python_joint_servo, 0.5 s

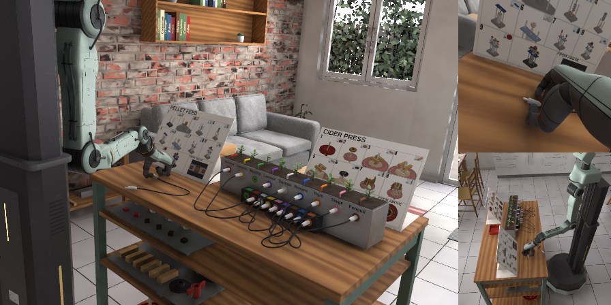R joints -15 -8 103 -11 -57 44, 536 120 857, 10 27 -96, 94 -35 0, 12, tips 23 34 129, 23 78 131, 8 53 90, -13 48 80. Torso joints 772. Base. Camera -738 -1023 1468, 82 50 -28, 54 -84 5
arm.servo_j([-0.264, -0.145, 1.805, -0.200, -0.987, 0.772])
arm.gripper.move(0.012)
arm.move_thumb(0.023, 0.034, 0.129)
arm.move_index(0.023, 0.078, 0.131)
arm.move_middle(0.008, 0.053, 0.090)
arm.move_ring(-0.013, 0.048, 0.080)
torso.move(0.772)
base.move(0.000, 0.000, 0.000)

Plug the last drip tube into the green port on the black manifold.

arm.servo_j([-0.264, -0.144, 1.767, -0.208, -0.947, 0.785])
arm.gripper.move(0.008)
arm.move_thumb(0.022, 0.038, 0.128)
arm.move_index(0.023, 0.074, 0.130)
arm.move_ring(-0.014, 0.048, 0.080)
